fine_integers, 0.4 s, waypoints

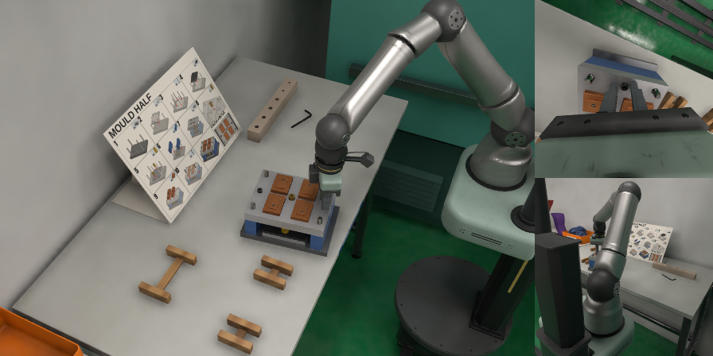R 409 383 977, 0 0 -100, -47 88 0, 21. Base. Camera 140 1263 1991, 30 -63 -72, -90 -43 0
40894,38259,97740,-7589,30437,62,2144,0,0,0

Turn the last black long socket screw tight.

40847,38290,97761,-7927,30363,84,43,3,53,0
